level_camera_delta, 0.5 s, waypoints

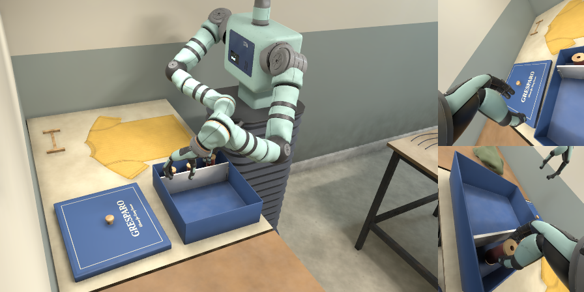R 41 826 1169, 1 100 0, -50 0 -87, 29, tips 12 19 104, 17 60 105, 4 61 105. L -55 692 882, 0 100 1, 100 0 -4, 43, tips 12 -11 104, 18 -67 105, 3 -68 105. Base. Camera 923, 5 55 83, 100 -8 0

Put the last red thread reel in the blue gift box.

R500511500500501501485t501510498i500492498m499498500 L500501499500500500499t500500500i500501500m500501500 B500501500
